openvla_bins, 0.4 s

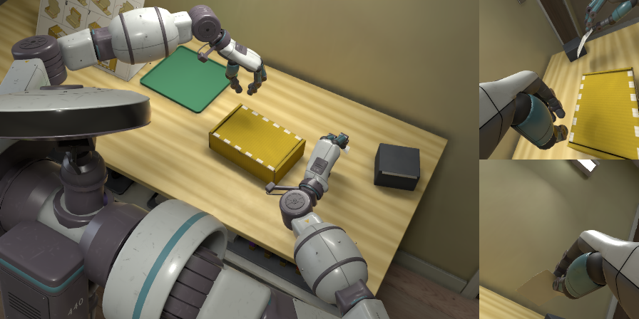R 264 -34 1577, 47 -24 85, 31 -86 -41, 0, tips 21 53 153, 29 68 154, 6 68 155. L 16 -215 1725, 0 63 78, -100 -2 1, 15, tips 22 -41 152, 30 -74 154, 6 -77 154. Base. Camera 2206, 3 -63 -78

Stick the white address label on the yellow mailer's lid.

61 102 147 127 140 144 0 128 128 128 128 128 128 128 128 128 145 140 122 130 125 127 43 128 128 128 127 128 128 128 128 128 128 128 128
